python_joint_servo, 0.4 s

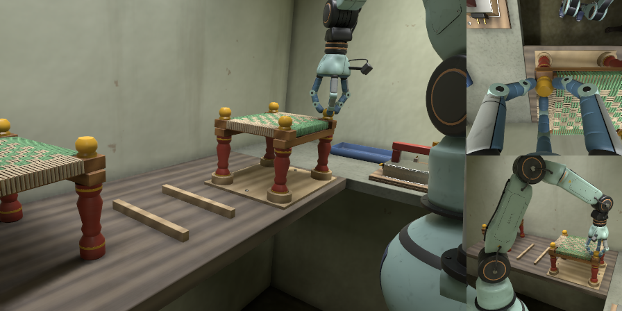R joints 35 16 101 7 56 -106, 378 -263 210, 0 1 -100, 37 93 1, 31, tips 0 -24 146, 21 11 146, -21 11 146. Torso joints 252. Base. Camera -147 621 322, 69 -68 -25, -69 -72 5
arm.servo_j([0.611, 0.272, 1.769, 0.116, 0.980, -1.858])
arm.gripper.move(0.031)
arm.move_thumb(0.000, -0.024, 0.146)
arm.move_index(0.021, 0.011, 0.146)
arm.move_middle(-0.021, 0.011, 0.146)
torso.move(0.252)
base.move(0.000, 0.000, 0.000)

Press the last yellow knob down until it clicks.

arm.servo_j([0.609, 0.268, 1.766, 0.110, 0.987, -1.853])
arm.gripper.move(0.037)
arm.move_thumb(0.000, -0.026, 0.147)
arm.move_index(0.022, 0.013, 0.146)
arm.move_middle(-0.022, 0.012, 0.146)
